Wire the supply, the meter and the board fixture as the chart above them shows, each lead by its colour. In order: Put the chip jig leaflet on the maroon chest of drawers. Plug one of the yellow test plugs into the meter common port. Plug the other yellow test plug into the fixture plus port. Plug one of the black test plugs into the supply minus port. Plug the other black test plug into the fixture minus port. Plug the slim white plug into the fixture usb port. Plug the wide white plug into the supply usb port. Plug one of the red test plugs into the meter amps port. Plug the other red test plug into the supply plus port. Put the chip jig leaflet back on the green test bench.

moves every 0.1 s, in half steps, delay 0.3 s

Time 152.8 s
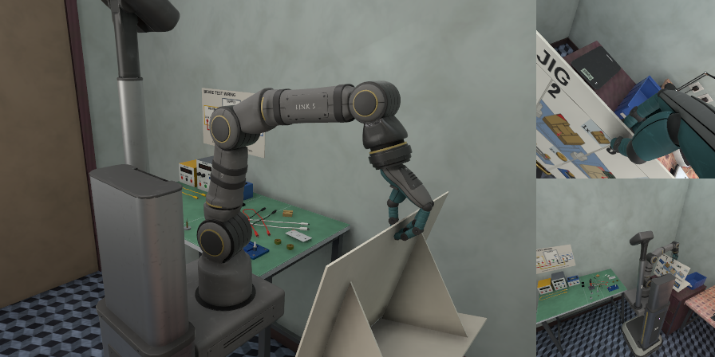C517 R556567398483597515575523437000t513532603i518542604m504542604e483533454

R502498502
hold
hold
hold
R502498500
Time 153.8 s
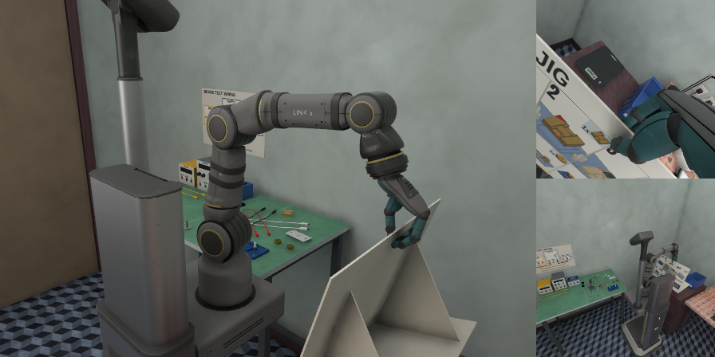C517 R556569399483597515575523438000t513532603i518542604m504542604e483533454

hold
R509518495m501492495
R519540489
R524568484
R522582485498502502500m498493496
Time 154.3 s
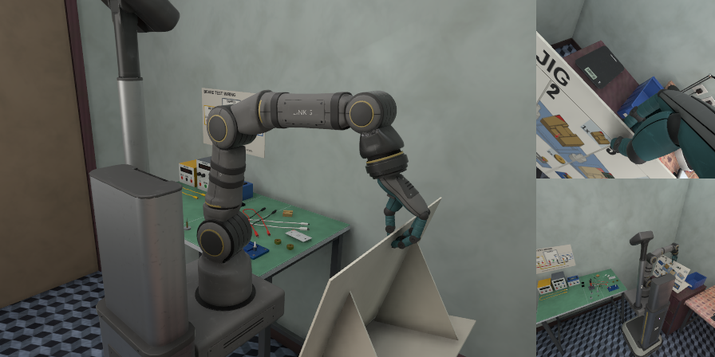C517 R556569398483597515575523438000t513532603i518542604m504542604e483533454

R515582490
R507572495
R502552500
R502538500
R515524490503500504500
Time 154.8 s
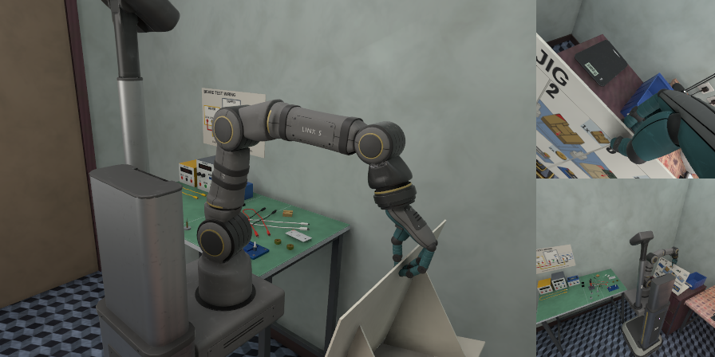C517 R560585395482597515574523437000t513532603i518542604m504543604e486533452

R527518478507500507500
R538516468510500511500
R539516466510500511500
R538518468510500511500
R538520470510500511500
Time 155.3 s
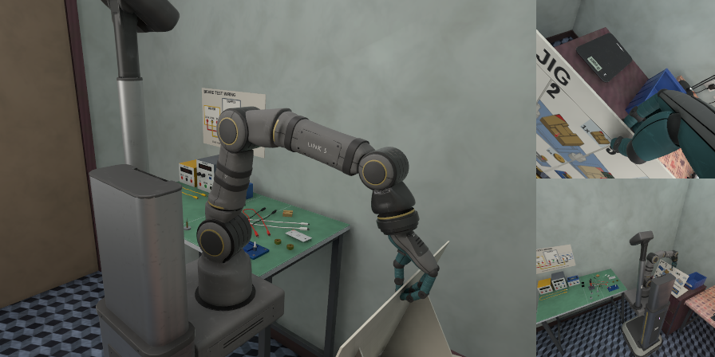C517 R562592393479596517573527438000t513532603i518542604m504542604e493535449

R536522470510500513500
R534524471508500511500
R525518480505500507500
R513510490503500504500
R502502500
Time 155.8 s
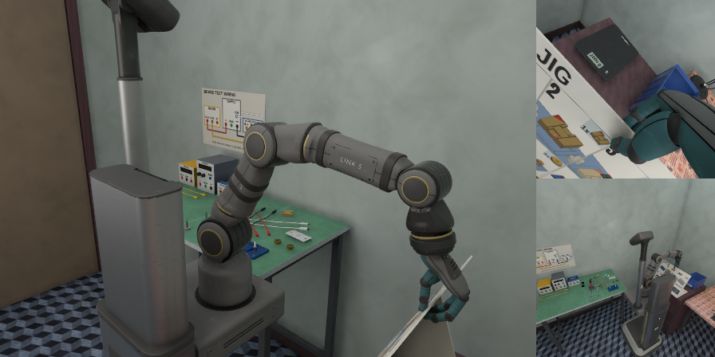C517 R570596386471592525571538440000t512532603i518542604m504543604e507542440

hold
hold
Rt501510496i499494497m500496498
Rt500501500i500499500m500499500
Rt500499500i500501500m500501500
Rt500499500i500502500m500502500
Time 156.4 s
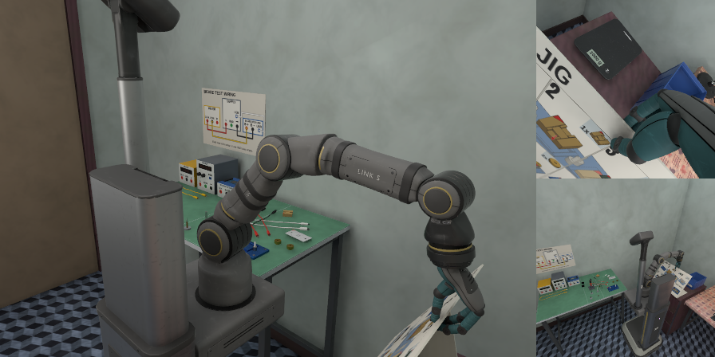C517 R573598384469591526570541441000t512531604i517543604m503543604e509545438

Rt500498500i500502500m500502500
R500500502t500498500i500503500m500503500
Rt500491500i500510500m500511500
Rt500486501i500516501m500516501
Rt500489501i500514501m500514501
hold
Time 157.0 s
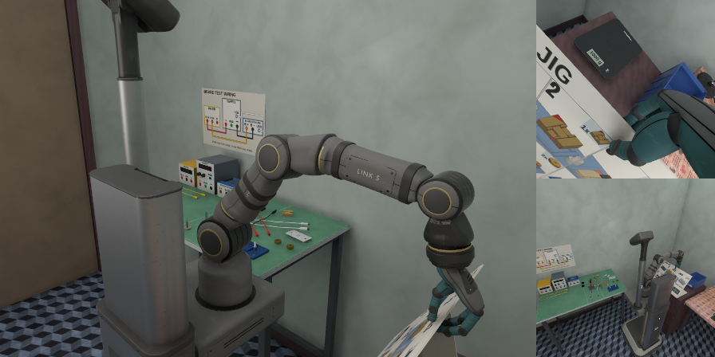C517 R572598384469591526570541441008t512527604i517548604m503548604e509545438

Ri500504500m500504500
hold
hold
hold
hold
hold
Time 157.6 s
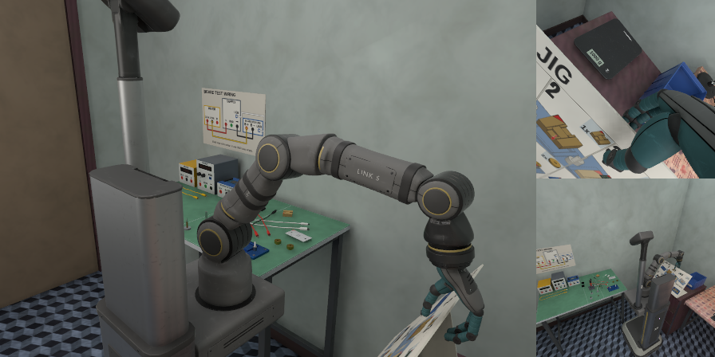C517 R572598384469591526570541441034t512516605i518563605m503563605e509545438

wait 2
R504492499498500498500
R509480495497500496500
R515464490495500493500
R520450485493500491500
R524438482490500487500
R527432480488500486500
R524442482488500488500
R517464489
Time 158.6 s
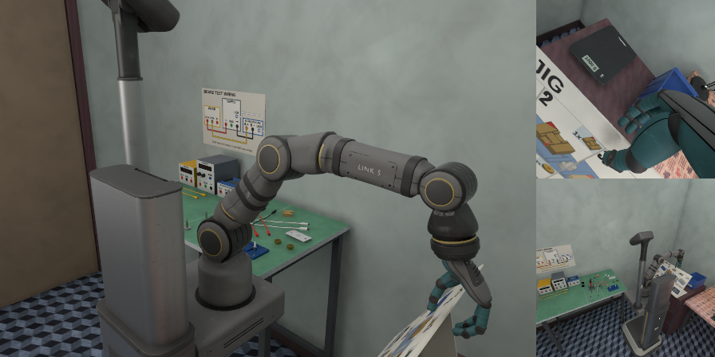C517 R575592381473593523571536440034t512516605i518563605m503563605e510545437

hold
R502496500
hold
hold
hold
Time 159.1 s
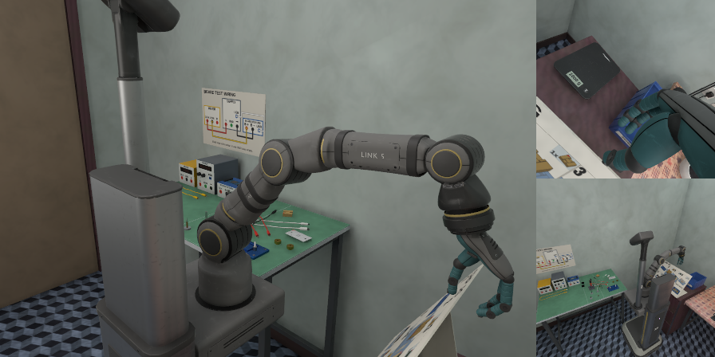C517 R579583378479596518573528438034t512516605i518563605m503563605e511547436

hold
Rt501497500i500504501m500496498
Rt500489501i498513501m500485489
Rt500480500i496521500m501475473
Rt501479499i496520498m502480465
Rt500483497i497514497m501490470
Rt500491498m501498487
Rm500499494
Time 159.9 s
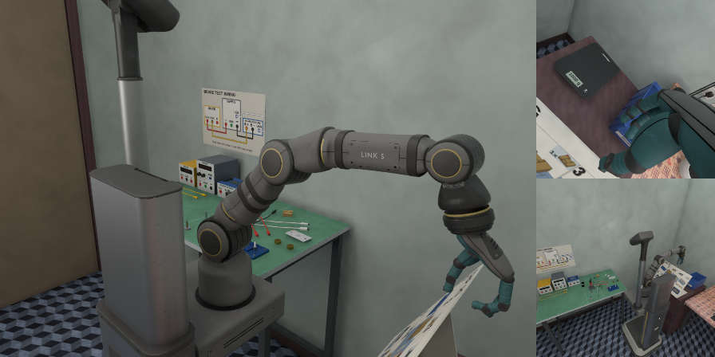C517 R579583378479596518573528438046t512502606i515580606m504542586e511547436

Rm500500497
Rm500500497
B500502500
B500507500
B500513500
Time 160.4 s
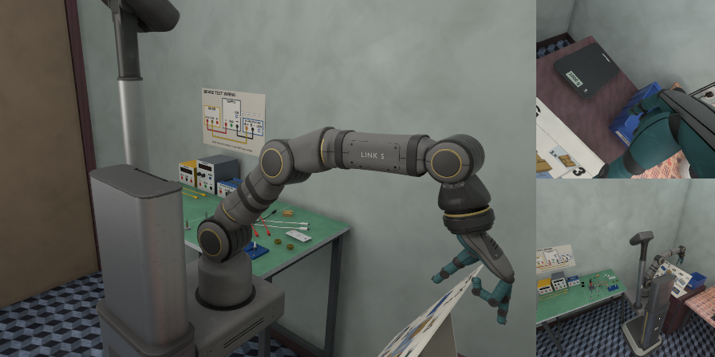C517 R579583378479596518573528438060t512490603i513589604m505537563e511547436

B500519500
B500524500
B500529500
B500534500
B500539500
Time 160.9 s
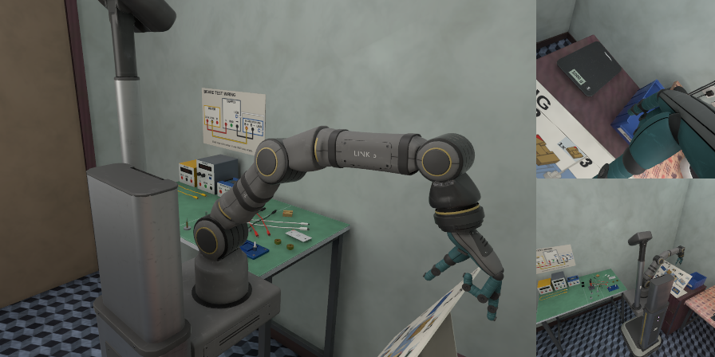C517 R575583382479596518573528438060t512490603i513589604m505537563e506547440

B500544500
B500549500
B501553500
B501557500
B500561500
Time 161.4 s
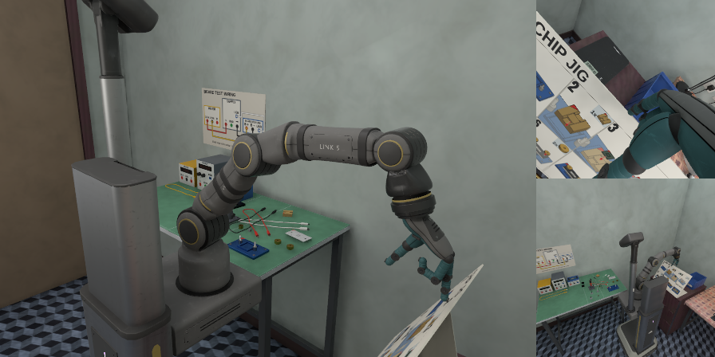C517 R560583395479596518573528438060t512490603i513589604m505537563e490547454

B500565500
B500568500
B500570500
B500572500
B501575500
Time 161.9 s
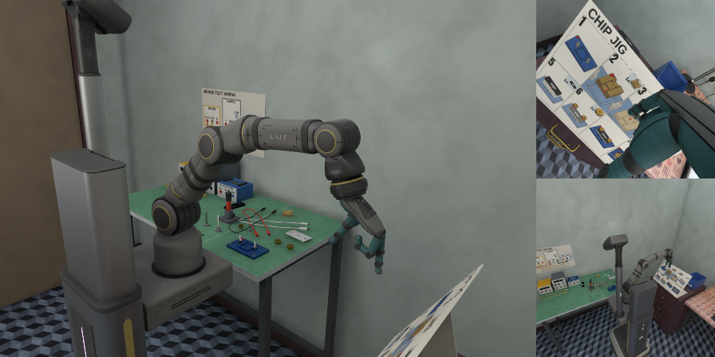C517 R537583415479596518573528438060t512490603i513589604m505537563e467547476

B501577500
B500578500
B500579500
B500579500
B501580500
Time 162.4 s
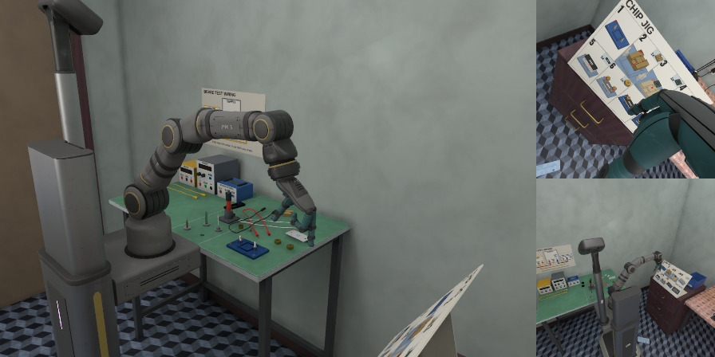C517 R509583441479596517573528438060t512490603i513589604m505537563e438547501

B500580500
B500579500
B500578500
B501576500
B501575500
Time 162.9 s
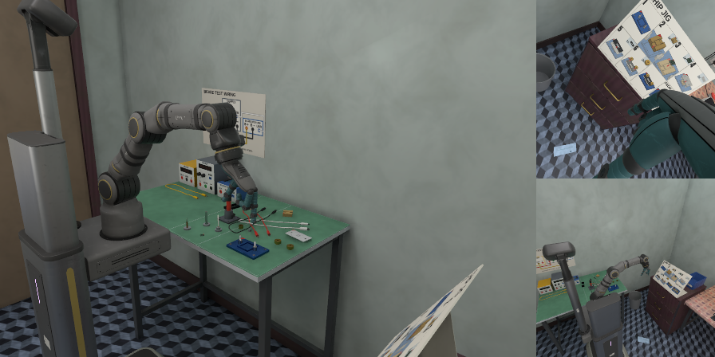C517 R479583468479596517573528438060t512490603i513589604m505537563e408547529

B500573500
B500570500
B500567500
B500564500
B500561500
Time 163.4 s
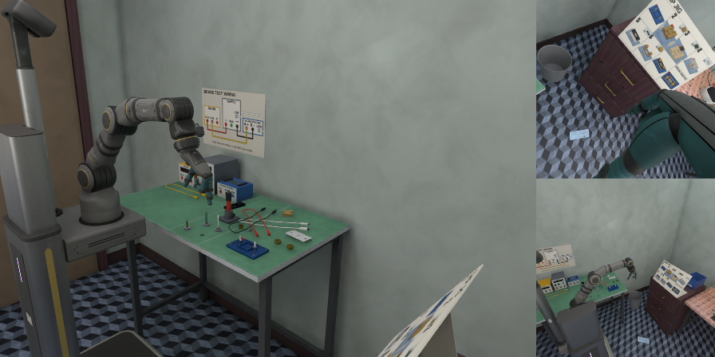C517 R451583494479596517573528438060t512490603i513589604m505537563e380547554

B500557500
B500553500
B500548500
B501544500
B501539500
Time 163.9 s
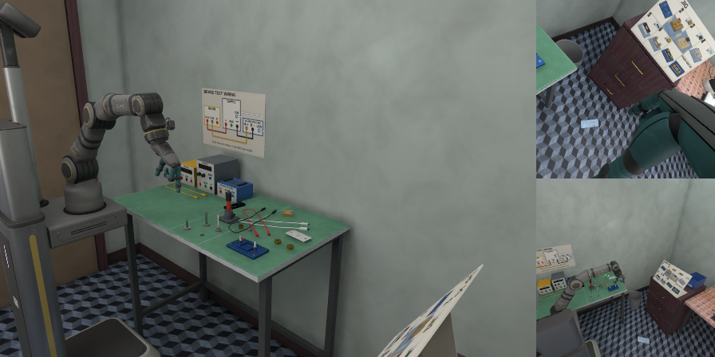C517 R427583515479596517573527438060t512490603i513589604m505537563e357547574

B500534500
B500529500
B500524500
B500518500
B500513500
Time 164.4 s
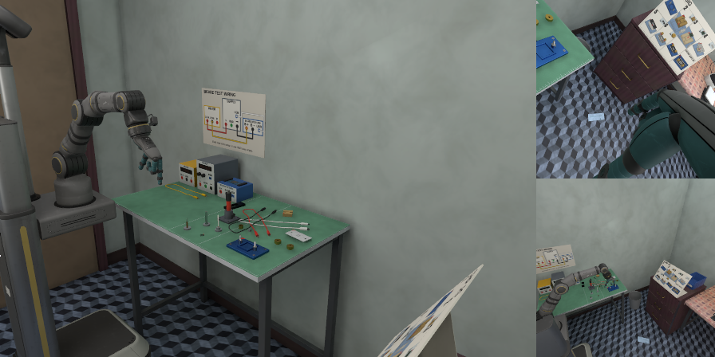C517 R412583529479596517573527438060t512490603i513589604m505537563e343547587

B500507500
hold
hold
hold
R500504502
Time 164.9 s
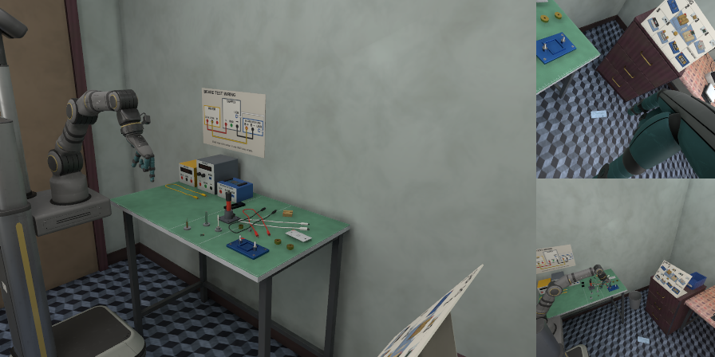C517 R406583534479596517573527438060t512490603i513589604m505537563e339547591

R500512502e500514500
R500526502e500528500
R500540502e500544500
R500550502e500548500
R500560502e498548502
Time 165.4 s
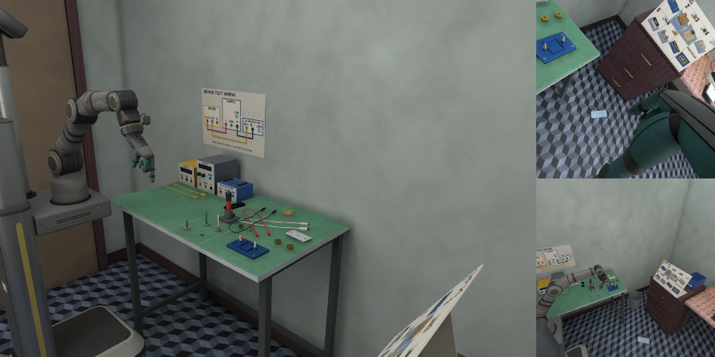C517 R407584534479596517573528438060t512490603i513589604m505537563e339548591

R500558502e498548502
R500554502e500550502
R502552502e500550500
R502550502e500550500
R500548502e500550500
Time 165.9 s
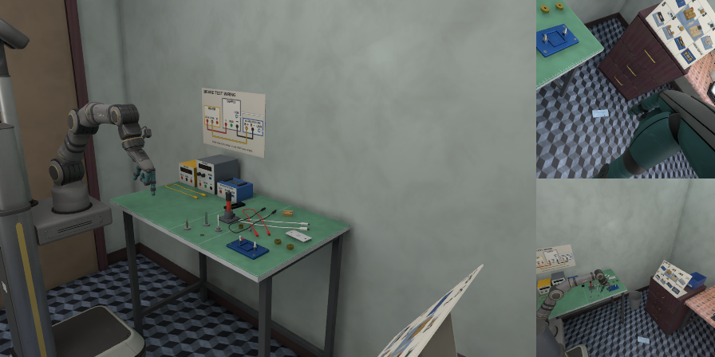C517 R407596534479596518573528438060t512490603i513589604m505537563e339559592

R500548502e500550500
R500548502e500550500
R500550502e500550500
R500548502e500552500
R500548502e500552500
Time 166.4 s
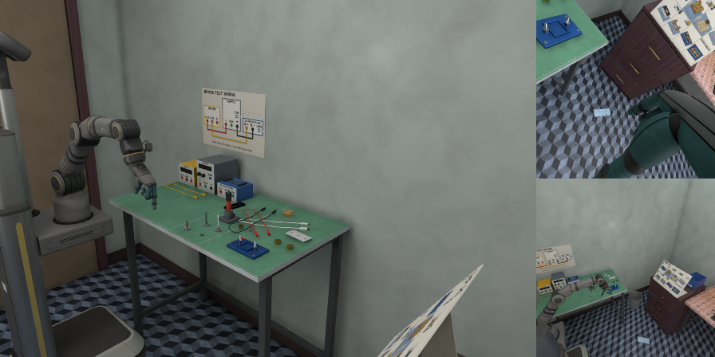C517 R407607534479596518573528438060t512490603i513589604m505537563e339570592

R500548502e500552500
R500550502e500552500
R500552502e500552500
R500552502e500552500
R502552502e500552500
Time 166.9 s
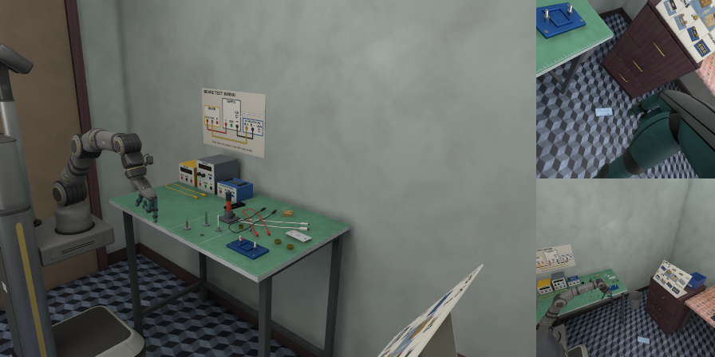C517 R407618534479596518573528438060t512490603i513589604m505537563e339581592

R502550502e500552500
R500548502e500552500
R500542502e500554498
R500532502e502548498
R500518502e502532498
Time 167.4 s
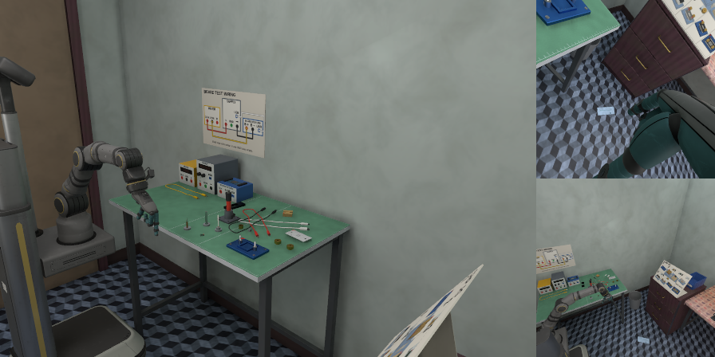C517 R407630534479596517573528438060t512490603i513589604m505537563e339592592

R500508500e502512500
Re500502500
hold
hold
hold
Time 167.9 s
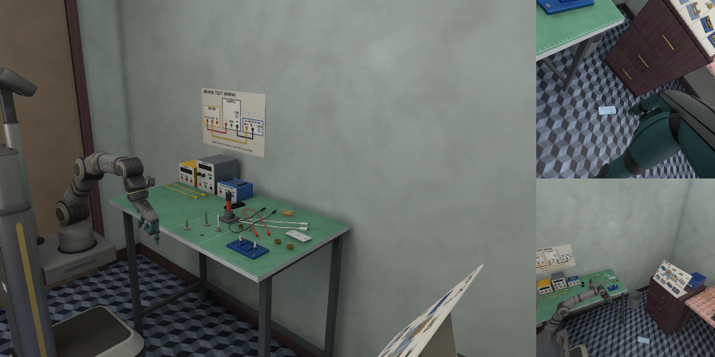C517 R407635534479596517573528438060t512490603i513589604m505537563e339599591

R496502529t500503501i500497501
R493504558t501508501i500492501
R486506595500500498500t500510497i500489496
R481506616t500512491i500488491
R477506631501502496500t500511487i500488487
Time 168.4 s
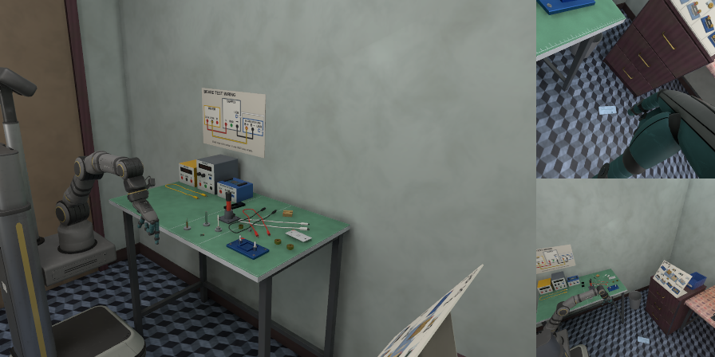C517 R406635537479596517573528438056t513493604i513585605m505537563e337596594

R476506635t500511489i500490490
R476506635501502496500t501511493i501490495
R476506635501500496500t501510497i501490499
R478504635501502494500t501510499i501488500
R478504635501502492500t500506500i500499500
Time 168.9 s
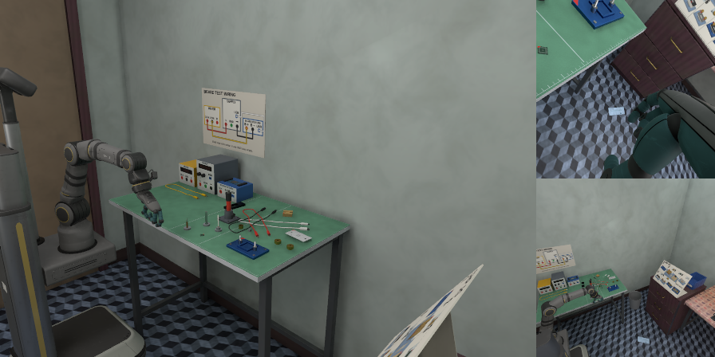C517 R402637564482597518573525437027t513512591i513566591m505537563e320586608

R478504635503502491500t500504499i501497498m500500498
R478504635503502491500t499498500i500497500m501500500
R478504635503502491500t500501500m500500501
R478504635500502490500t500502500m500500501
R476504635502502490500t501504500i500499500
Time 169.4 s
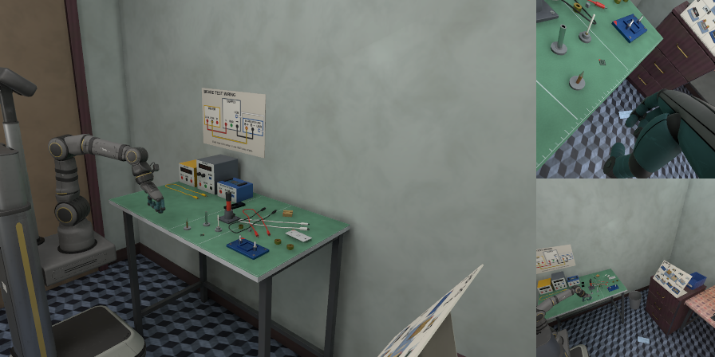C517 R397638594488598519574521436013t514521590i514557591m505537561e304584614

R476504633502502490500t500501500i500498500
R478504633502502490500t500505498i501494497m500500498
R478504635502502490500t500501500i500500499m499500500e482502515
R478504635502502490500i500502500m500500501
R478504635502502490500m500500501
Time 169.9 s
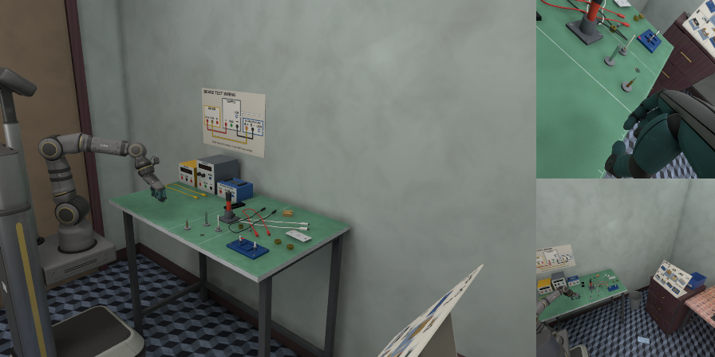C517 R392639623497598519574515435008t514524590i515553591m505537562e294585616

R478506633502500490500
R478506635502500488500
R478506635502500488500
R478506635502502490500
R478506633502502490500
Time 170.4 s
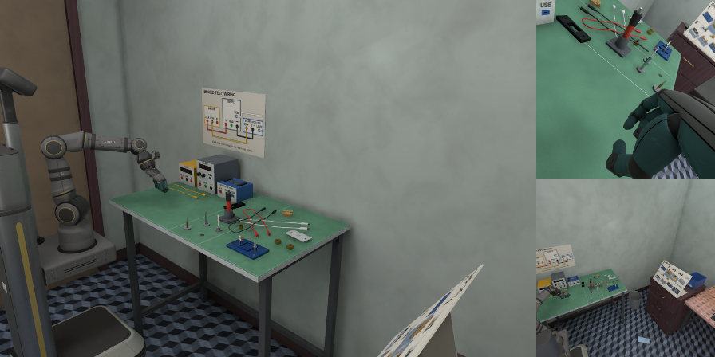C517 R387640652505598520575509434009t514524590i515555591m505537563e295585619

R478508633503502491500
R478508635503500491500
R478510635503500491500
R480512635503500491500
R479514633503500491500
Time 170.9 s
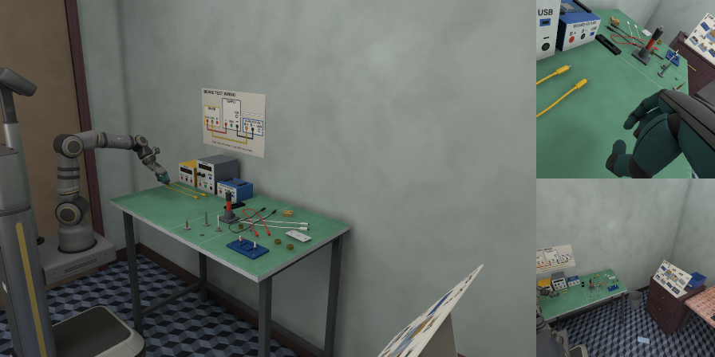C517 R382641681513597521574504433009t514524590i515555591m505537563e312585622

R479520633
R477526631501500494500
R478534625
R481538614501500496500
R486540585
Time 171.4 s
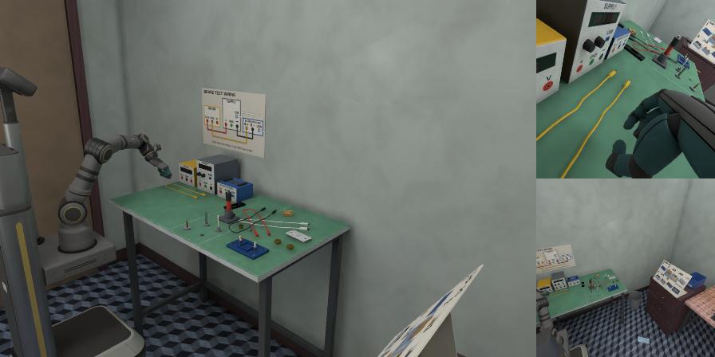C517 R377644711518596521574501433009t514524590i515555591m505537563e332595639

R492540554
R498526525
R501512508
hold
hold
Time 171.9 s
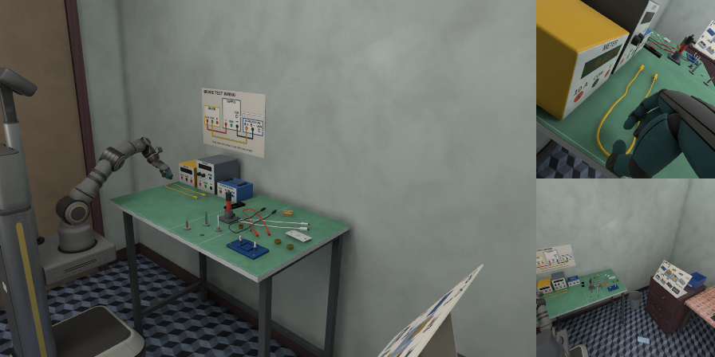C517 R374653728520596521574500433009t514524590i515555591m505537563e334607656

hold
hold
hold
R500500498
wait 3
R498514498
R496530499
R496536499e510508500
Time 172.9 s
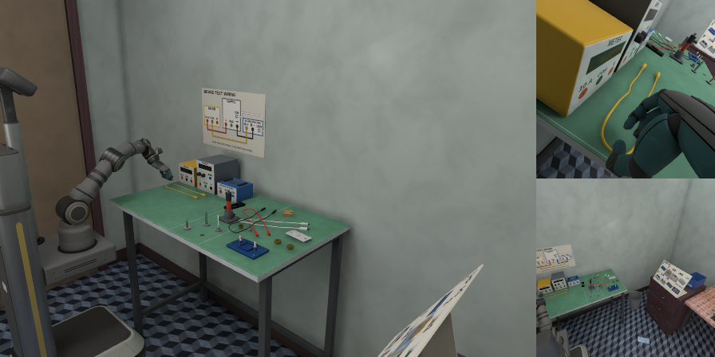C517 R374653728520596522574500433009t514524590i515555591m505537563e334607656

R498532500
R500522500
R500516500
hold
hold
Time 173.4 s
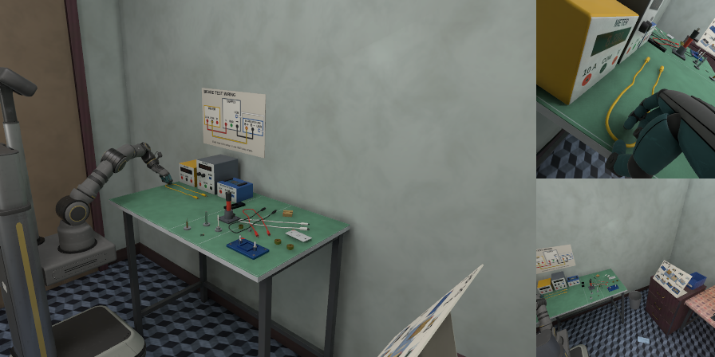C517 R373659728520596522574500433009t514524590i515555591m505537563e335608656

hold
Rt500502500i500498500
Rt500505500i500496500
hold
Ri500496500
Ri500496500
Ri500496500
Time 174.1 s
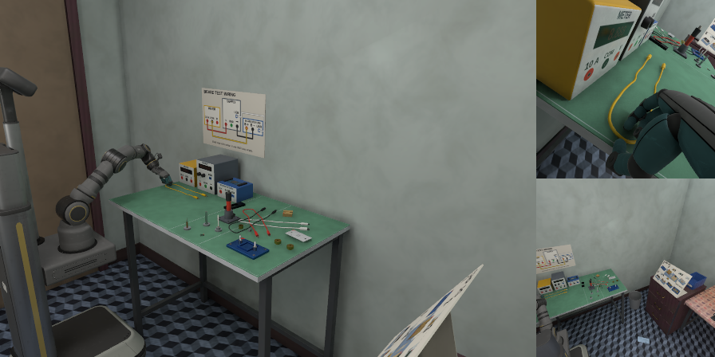C517 R373660728520596522574500433005t514527590i515552591m505537562e336609656

Rt500502500i500495500
Rt500503500i500495500
Rt500503500i501495500
Rt500503500i501495499
Rt500504500i501496499
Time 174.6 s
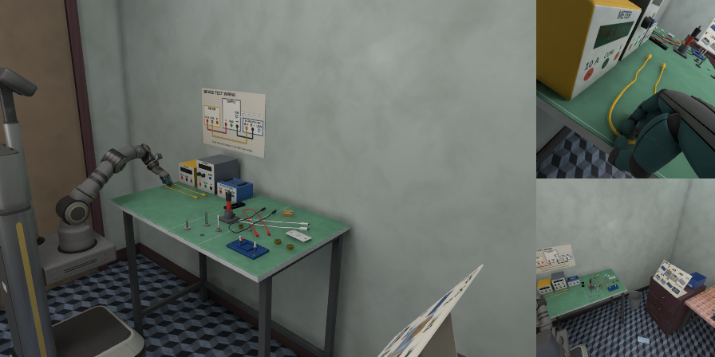C517 R373660728520596522574500433000t515530590i516546592m505536562e336609656

Ri501495498
Rt500502500i500497499
Rt500503498i500496497m500500499
R502502500t501507496i501492495m500500497
Rt501510495i502490493
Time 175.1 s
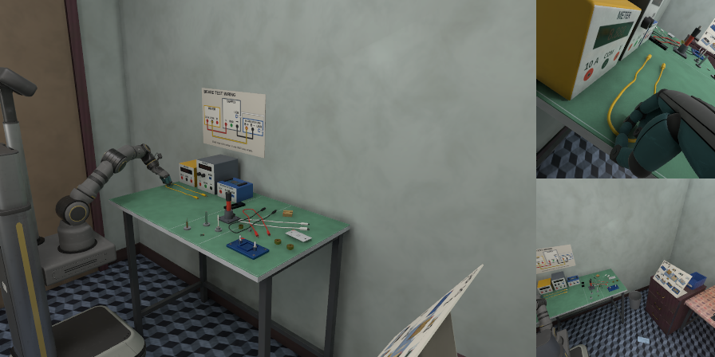C517 R373660728520596522574500433000t515532591i517543592m505536562e335609656

R502498498t501510495m500500497
R501486496m500500497
R499470490500498502500
R488448472499492504500t501508495i502492494m500500497
R478432451499486508500t501505497i501494496
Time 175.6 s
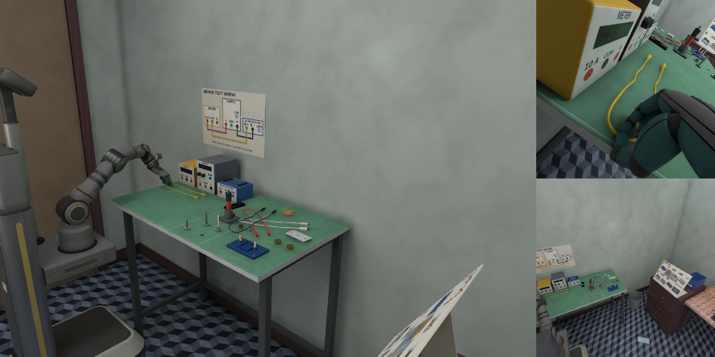C517 R373660728520596522574500433000t515532591i516543592m505537558e335608656

R469430426498476512500m500500497
R462438411494468517500t501506497
R459454401491460520500t501507496i501493495m500500498e446424383
R456466397489456522500t500508496i500492495m500501498e418432387
R456480395487452524500t500509495i501491494
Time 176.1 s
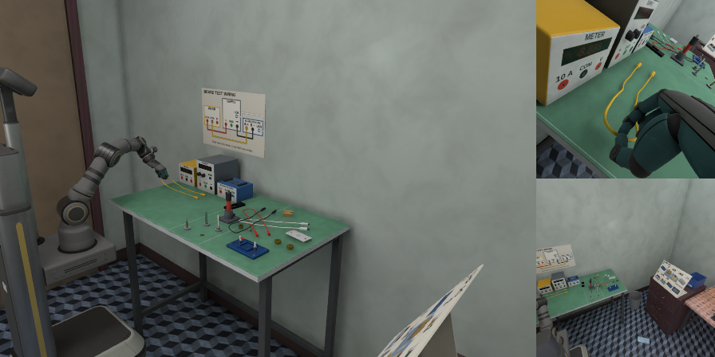C517 R368647717511597523582504443000t515532591i517543592m505537554e331596641

R456492395483450525500t501510495i502490493
R457502399481448523500
R457506403481448521500
R455510404483448519500
R453518404483450519500
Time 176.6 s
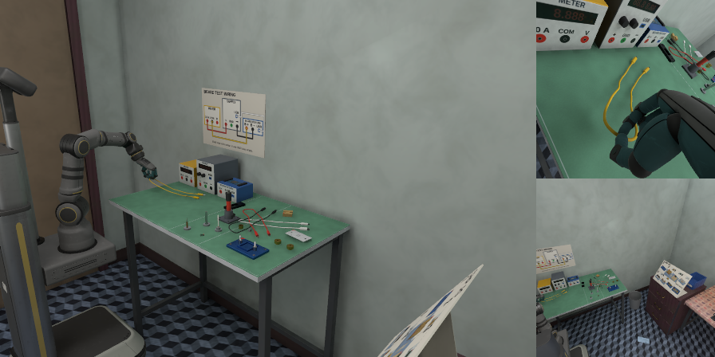C517 R357644694488598513595515474000t515532591i516543592m505538553e303584622

R451530404482452517500
R450542406482458515500
R451552418485466510500
R458558434489476508500
R473556457492486503500
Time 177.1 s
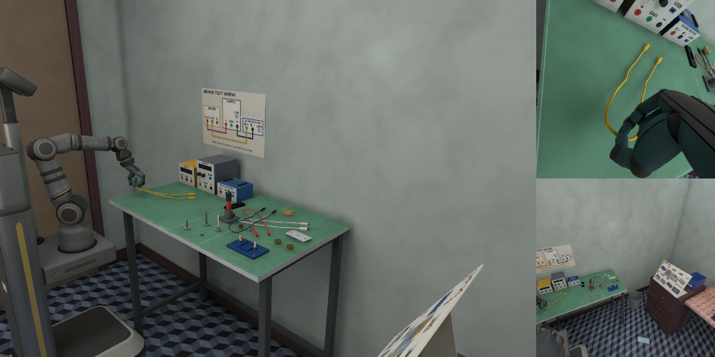C517 R346648673475597494596526507000t515532591i516543592m505538552e280589614

R487548478494494503500
R497530494t500507496i501493495
Rt500504498i501495497
R502504500
Rt500506497i500494496
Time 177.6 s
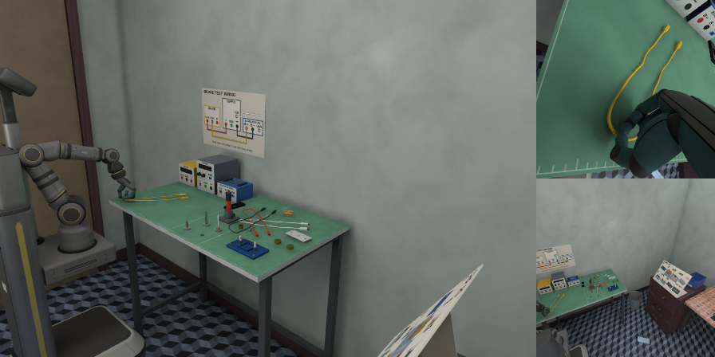C517 R340659663473595485594529517000t515532591i517543592m505538552e275592608

Rt500507497
Rt500507496i500493495
Rt500504498i500497497m500500502
Rt500496500i499506499m500499506
Rt498491501i497513500m500499506
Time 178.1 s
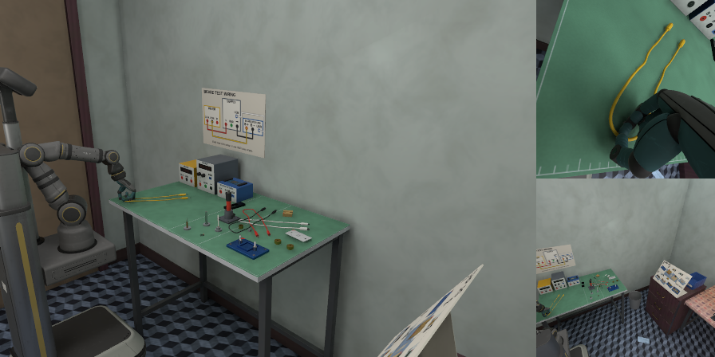C517 R340660663473595485594529517000t515532591i517542592m505538552e275592608

Rt499489501i498515500
Ri498515501m500500502
Rt500497499i498513501m500500502
Ri498511502
R502502502i498509502m500500503
